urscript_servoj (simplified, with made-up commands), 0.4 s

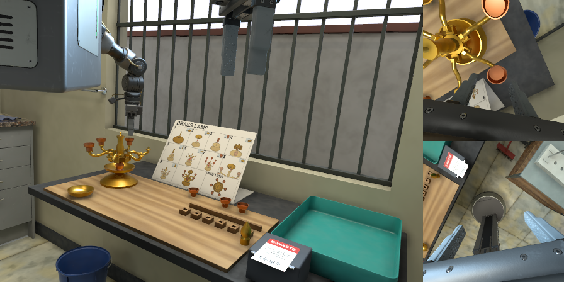R joints 123 27 -93 140 -75 28 -154, 350 -164 466, 0 0 -100, 0 -100 0, 110. L joints 82 100 -109 72 -64 10 63, 193 786 211, 0 1 -100, 2 100 1, 60. Torso joints 931. Camera 215 -570 437, 24 95 -18, 97 -23 8
right: servoj([2.1384, 0.4765, -1.6158, 2.4499, -1.3010, 0.4820, -2.6834])
right: rq_move(0)
left: servoj([1.4230, 1.7438, -1.9093, 1.2527, -1.1114, 0.1662, 1.0911])
left: rq_move(117)
set_torso([0.931])

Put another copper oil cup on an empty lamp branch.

right: servoj([2.1374, 0.4768, -1.6169, 2.4473, -1.3019, 0.4814, -2.6867])
left: servoj([1.4426, 1.6655, -1.8855, 1.4898, -1.1341, 0.0457, 1.5008])
